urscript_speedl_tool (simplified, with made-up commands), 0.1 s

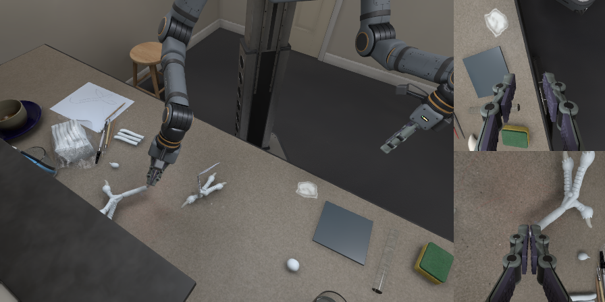R -211 680 433, -41 87 -27, -91 -38 17, 1. L 476 557 482, -30 95 -1, 69 22 69, 36. Camera 1535, 2 78 63, 100 -2 0

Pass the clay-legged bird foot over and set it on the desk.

right: speedl(in_tool([0.188, -0.084, -0.087, 0.28, -0.09, 0.07]), a=5)
right: rq_move(255)
left: speedl(in_tool([0.022, -0.032, -0.002, 0.10, 0.16, -0.26]), a=5)
left: rq_move(148)
